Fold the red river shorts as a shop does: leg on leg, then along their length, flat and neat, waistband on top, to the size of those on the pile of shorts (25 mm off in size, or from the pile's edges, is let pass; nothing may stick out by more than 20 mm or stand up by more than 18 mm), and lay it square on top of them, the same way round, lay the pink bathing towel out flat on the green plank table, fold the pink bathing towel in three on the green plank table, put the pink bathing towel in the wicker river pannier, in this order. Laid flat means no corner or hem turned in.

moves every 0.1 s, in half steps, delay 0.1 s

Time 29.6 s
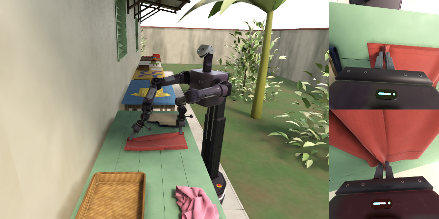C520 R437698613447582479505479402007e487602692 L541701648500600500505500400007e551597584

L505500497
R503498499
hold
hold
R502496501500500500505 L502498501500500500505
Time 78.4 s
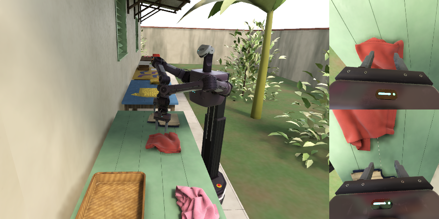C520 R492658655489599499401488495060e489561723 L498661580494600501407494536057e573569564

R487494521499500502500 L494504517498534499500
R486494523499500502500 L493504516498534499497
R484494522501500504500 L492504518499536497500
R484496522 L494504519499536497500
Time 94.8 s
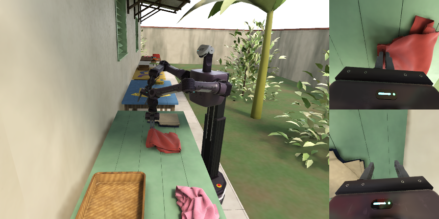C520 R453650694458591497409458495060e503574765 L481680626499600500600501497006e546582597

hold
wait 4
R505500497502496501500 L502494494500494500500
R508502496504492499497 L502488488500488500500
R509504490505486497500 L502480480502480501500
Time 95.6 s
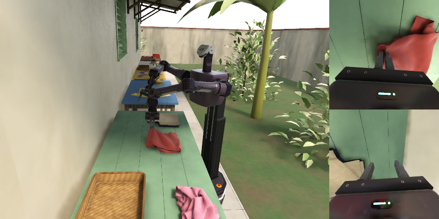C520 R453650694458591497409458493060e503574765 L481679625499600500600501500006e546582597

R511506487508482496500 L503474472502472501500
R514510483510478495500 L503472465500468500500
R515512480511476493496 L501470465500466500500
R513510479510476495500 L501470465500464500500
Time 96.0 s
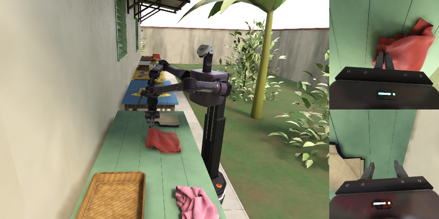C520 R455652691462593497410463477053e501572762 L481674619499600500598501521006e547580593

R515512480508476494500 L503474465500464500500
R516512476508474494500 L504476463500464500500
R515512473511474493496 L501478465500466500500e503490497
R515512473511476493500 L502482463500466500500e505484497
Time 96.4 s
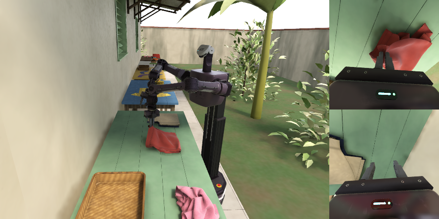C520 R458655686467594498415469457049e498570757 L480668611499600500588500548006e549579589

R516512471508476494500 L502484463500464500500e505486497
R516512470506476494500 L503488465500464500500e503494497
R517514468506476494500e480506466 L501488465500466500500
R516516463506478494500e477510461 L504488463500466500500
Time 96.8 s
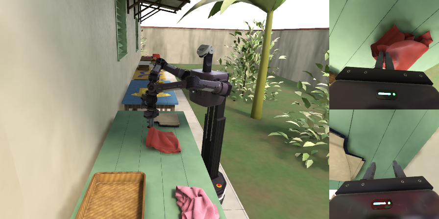C520 R461659679473596498424477440049e495567749 L480665603499600500572500570006e551575587

R516516459506478494497 L504490463500464500500
R517514455504476493500 L502490463500464500500
R517514455504476495500 L502490463500466500500e499500502
R517516455504478495496 L503492465500466500500e499496504
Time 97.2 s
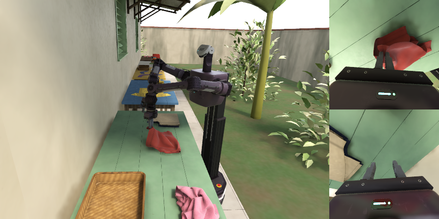C520 R464663670478598498435484426046e490567740 L480663594499600500550500587006e552576584

R517516455504478493500 L503492465500464500500
R517516453506478494500 L503494465500464500500
R517518453506476494500 L505496466500464500500e499502502
R517518455504476493500 L505496466500464500500e499500504
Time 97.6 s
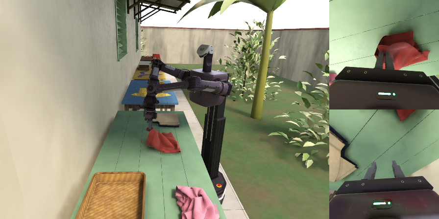C520 R467667660483599499448490415045e487567729 L479662587500600500524500597006e553576583

R518516458504478495500 L504498468499466502500
R518516458502478494500 L504502470500466500500
R518518458502476494500e498506449 L506502468500464500500
R518520458502476494500e500504449 L506504470500464500500
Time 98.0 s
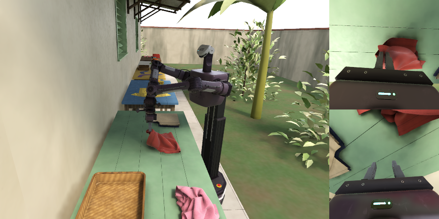C520 R470671650488599499464495407045e486569718 L479662579500600501497499600006e553576582

R518520458502476494500 L506506470500466500500
R518518458502476494500 L505508472500466500500
R518518458502478494500 L505510472500464500500e493510508
R518520458500478494500 L505512472500464500500e490516511
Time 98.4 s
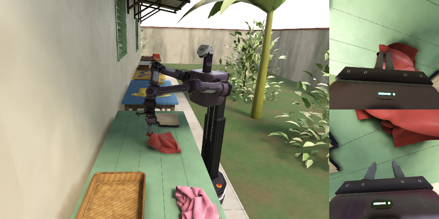C520 R474676640493600500482498402045e486570707 L479664572499600501469499595006e553579581

R520522458500476494500 L505510472498466499500e487524513
R519520462502478494500 L508514475500468500500
R516518465501480496500 L507512479499470502500
R511512472501486498500 L507510484500478500500
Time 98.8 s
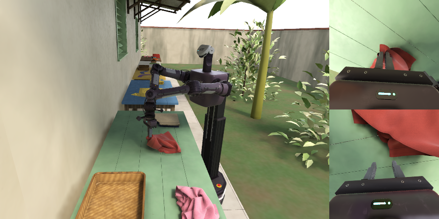C520 R477681631498600500499500400045e487573697 L480667566499600501446499584006e553582582

R509508484501492498500 L505506491500486500495
R506502496501496498500
R502498501 L508498502
L508498502
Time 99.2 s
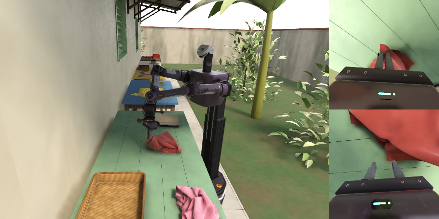C520 R479682628500600501505501400045e488575692 L479669564499600501439499579006e552585582

hold
L506500502500498500500
hold
L508498502
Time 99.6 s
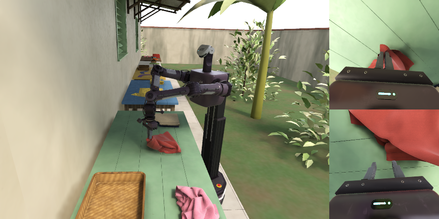C520 R479682628500600501505501400045e488575692 L479669564499600501438499579004e552585582

hold
hold
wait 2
R501500503 L507498504
R501500504 L509498505
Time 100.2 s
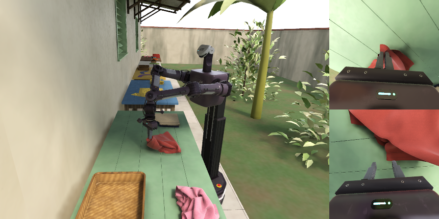C520 R479682628500600500505500400045e488575692 L480669564499600501438499579004e552584582

hold
hold
hold
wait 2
R501502496
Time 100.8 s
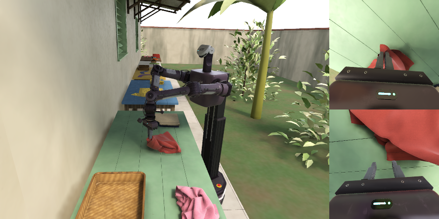C520 R478683628500600500505500400045e488575692 L480669564499600501438499579004e553584581

R501506490500500500497
R501512484
R501518477500502500500
R502522475498504499500
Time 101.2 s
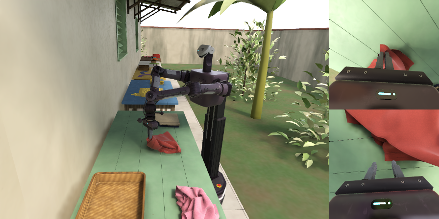C520 R478685625500600501505501400042e489576690 L480669564499600500438499579004e553584581

R501524477498504499500
R500526481
R501528485499504502500
R502528492
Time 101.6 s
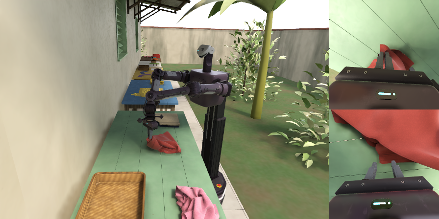C520 R478691620500600500502500400042e490582684 L480669564499600501438499579004e553584581

R503528499
R502530501e501534492
R502532501e501538492
R502532501
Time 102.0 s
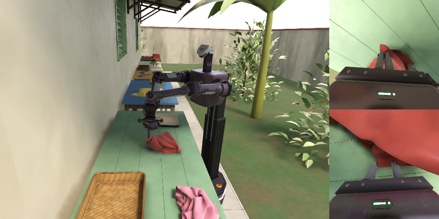C520 R478698619500600500501500400042e491587682 L480668564499600501438499579004e553584581

R502528501
R501522503
R501514503
hold
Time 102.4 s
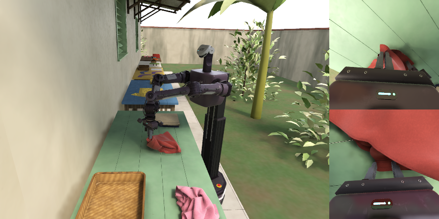C520 R478704619500600500501500400042e491592681 L480669564499600501438499579004e553584581

R501504503
hold
hold
R501504503500500500492
hold
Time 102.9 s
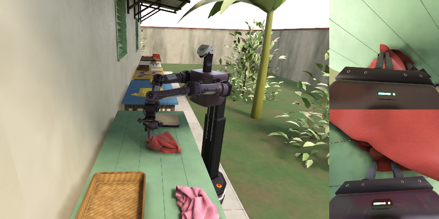C520 R478704619500600500501500400042e491593681 L480668565499600501438499579004e552584582

hold
hold
hold
hold
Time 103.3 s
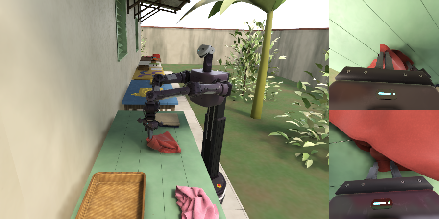C520 R478704618500600499501499400035e491593681 L480669564499600501438499579004e552584582

R503504503503500499494
R501504503
R502504501500500500493
hold
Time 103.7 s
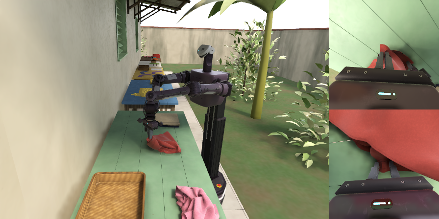C520 R478704618500600499501499400024e492593680 L480669564499600501438499579004e553584582

R504504501502500501494
R503504499
R504504499500500500493
R504504499
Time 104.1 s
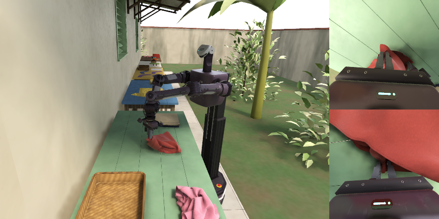C520 R478704617500600500501500400012e492593680 L480668564499600501438499579004e553584582

R503504499500500500495
R503504497
R503504497500500500495
R503504497500500500495
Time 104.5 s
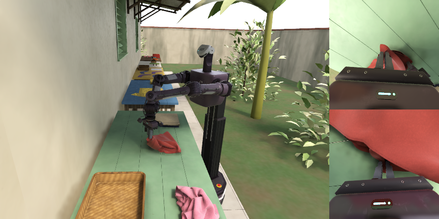C520 R478704617500600499501499400009e492593679 L480668565499600500438499579004e552584582

hold
R503504499
R503504499
R504504499
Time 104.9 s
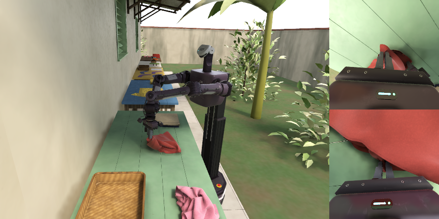C520 R478704616500600499501499400008e493593679 L480668565499600500438499579004e552584582

hold
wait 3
R503494503 L506494502500496500500
R504484508 L506490500500492500500
R503468511500502500500 L507482498498486499500
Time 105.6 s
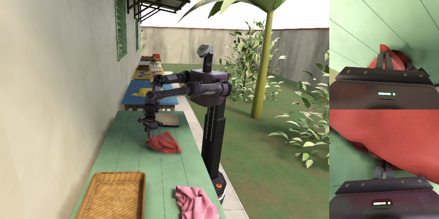C520 R478703616500600499501499400008e492593679 L480668564499600501437499578004e553584582

R501454515 L508476496498480499500e494490511
R503444518 L509472497500478500500e496482511
R505440518501502498500 L509472497500476500500e493490515
R505440518 L508476494498474499500e494494511
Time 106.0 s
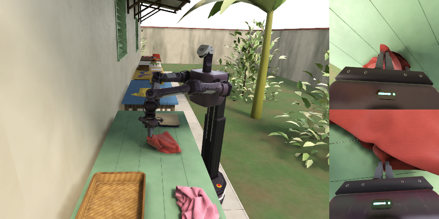C520 R478694619499600499500499400007e490587684 L480664563500600500427500569004e553580581

R505442516500502500500 L509482492498474499500e494496511
R506442519502504501500 L508484490497474501500e494496511
R510442520 L508484490496474501500
R515442520500502500500 L508486490495474503500
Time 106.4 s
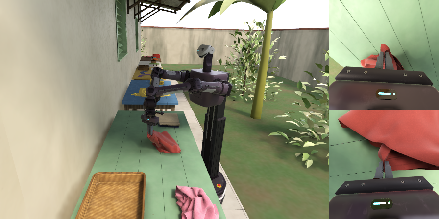C520 R479681622500600500497500400005e489578690 L481659561500600499415500553004e554577582

R516442522500504500500 L508486490495474503500
R518442521 L508486490496474501500
R521442519501504498500 L506486489496474501500e494498513
R520442517e506470515 L508486490496474501500
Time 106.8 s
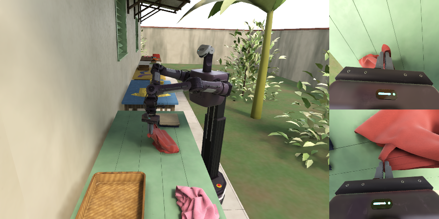C520 R482668626499600499495499400005e488571696 L481656558499600495406501535004e554577581

R522444516502502501500e509468511 L508484490495474503500
R523444512502504501500e512464508 L509484492495474503500
R523444507500504500500e517456506 L509482490495476503500e495494509
R522444505498504499500e515462511 L509478492493486502500e500486506
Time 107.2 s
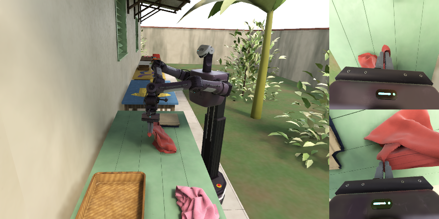C520 R486656629499600499493499400005e490563701 L481653556499600492401500515004e554575581

R524444504494504500500e510474516 L510476495489498503500
R524444504494504500500e508478520 L510472495487504502500
R524444504493504502500e513470517 L511468493487506502500
R525446502493506502500e520464517 L511466491487506502500
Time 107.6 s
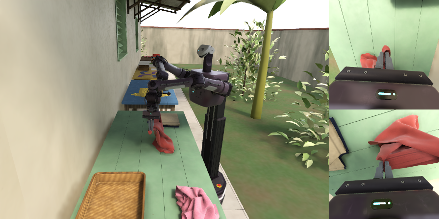C520 R491643629499600495490495401005e492556706 L482648555498599486401499511004e557569580

R527446500494506500500e518470516 L513464492486504504500
R529444501494504500500e511478516 L515460492484504503500
R528444503493504502500e510482516 L516456490485506501500
R528446503494504500500e511484516 L516456490487506502500
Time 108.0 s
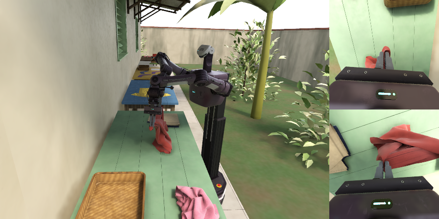C520 R496631629497599489486489402005e496549711 L484640554495597477401498515004e562563578

R529446501494506500500e520474515 L517454493487504502500
R531444502494506500500e527466515 L518450491485504501500e517468506
R533444502494504500500e523472514 L520448490484504503500e520460511
R533444502493504502500 L522446490486504504500e522462511
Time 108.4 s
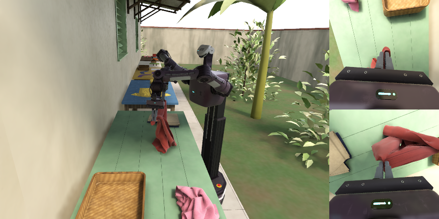C520 R502620629495598483482482403005e500543716 L487630553492595468402498519004e567555578

R534444500493504502500 L521442492487504502500e520470509
R534446499494504500500 L521440492485506501500e520468511
R534446499494506500500 L524440491485506501500e523460520
R536446499494506500500 L524436491485504501500e525462521
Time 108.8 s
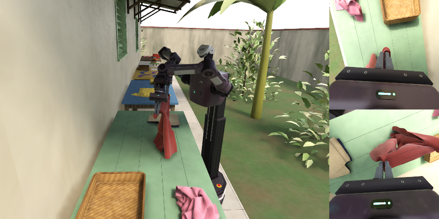C520 R509608628493597477479476405005e504539719 L491618552489591460403498523004e573546579

R538444500494504500500 L525432494484504503500e524468516
R539444498494504500500 L525430494484504503500e528468518
R539446496493504502500 L528430492487504502500e529464528
R540446494493504502500 L528428492487504502500e529464528
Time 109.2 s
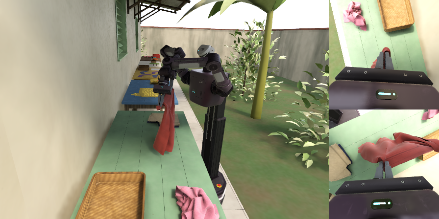C520 R516596627492595471476470408005e508535721 L496603551486587452403498526004e581538583

R540446494494506500500 L527426494485504501500e529470522
R538450493494506500500 L527428496485504501500e525476519
R536456493494504500500 L525434495487504502500e524482516
R527466494496502501500 L518450495491504501500e517488514
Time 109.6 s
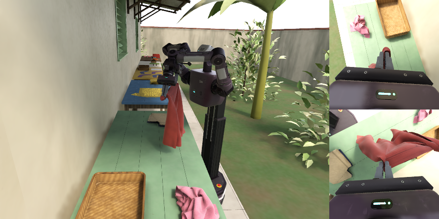C520 R524585625489594466472465411005e513531721 L502587551482582445404499529004e588530588

R518476497 L513466498494502500500
R511486499498500499500 L506482500
hold
L500500500498502499500
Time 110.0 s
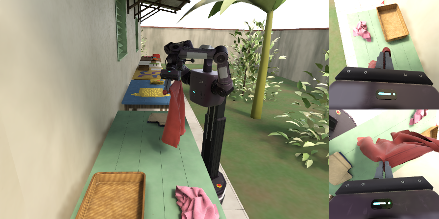C520 R528580624488593464472462412005e516530720 L505580550481579442405499530004e592528590

hold
hold
hold
hold
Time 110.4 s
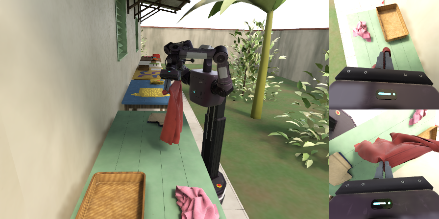C520 R528580624488593464472462412005e516530720 L504580550481579442405500531004e592528590

hold
hold
hold
hold
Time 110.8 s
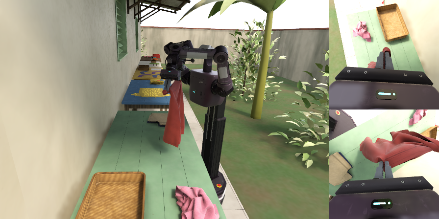C520 R528580624488592464472462412005e516530720 L505580550481579442405500531004e592528590

hold
hold
hold
hold
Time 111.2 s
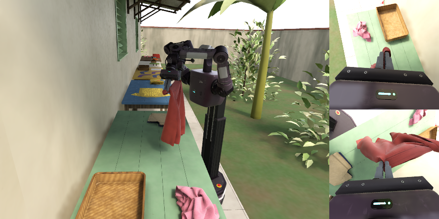C520 R528580624488592464472462412005e516530720 L505580550481579442405500531004e592528590

hold
hold
hold
hold
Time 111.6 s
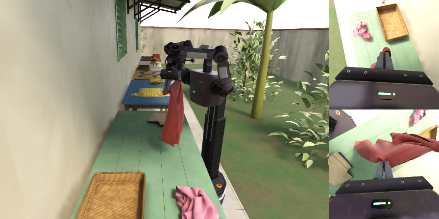C520 R528580624488592464472462412005e516530720 L505580550481579442405500531004e592528590

hold
hold
hold
hold
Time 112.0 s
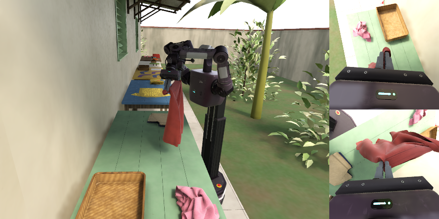C520 R528580624488592464472462412005e516530720 L505580550481579442405500531004e592528590

hold
hold
hold
hold
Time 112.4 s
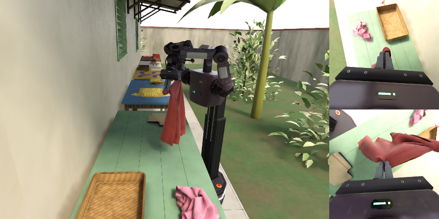C520 R528580624488592464472462412005e516530720 L505580550481579442405500531004e592528590

hold
hold
hold
hold
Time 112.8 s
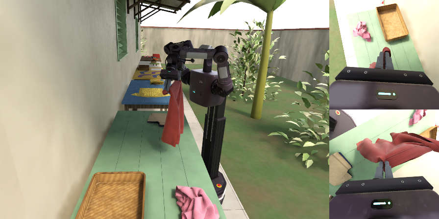C520 R528580624488592464472462412005e516530720 L505580550481579442405500531004e592528590

hold
hold
hold
hold
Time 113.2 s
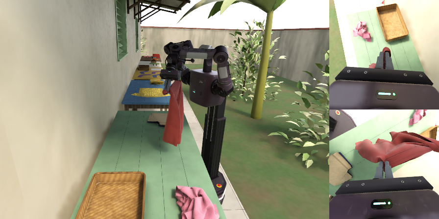C520 R528580624488592464472462412005e516530720 L505580550481579442405500531004e592528590

hold
hold
hold
hold
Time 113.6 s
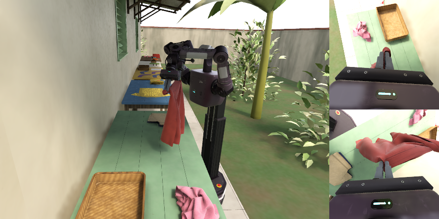C520 R528580624488592464472462412005e516530720 L505580550481579442405500531004e592528590

hold
hold
hold
hold
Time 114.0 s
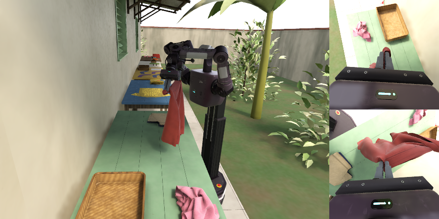C520 R528580624488592464472462412005e516530720 L505580550481579442405500531004e592528590

hold
hold
hold
hold
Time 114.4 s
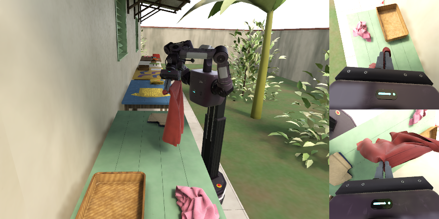C520 R528580624488592464472462412005e516530720 L505580550481579442405500531004e592528590

hold
hold
hold
hold
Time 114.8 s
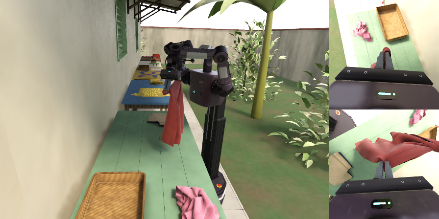C520 R528580624488592464472462412005e516530720 L505580550481579442405500531004e592528590

hold
hold
hold
hold
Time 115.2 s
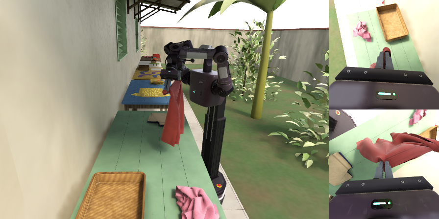C520 R528580624488592464472462412005e516530720 L505580550481579442405500531004e592528590

hold
hold
hold
hold
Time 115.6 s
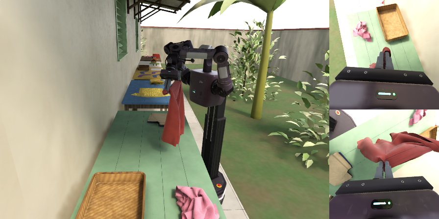C520 R528580624488592464472462412005e516530720 L505580550481579442405500531004e592528590

hold
hold
hold
hold
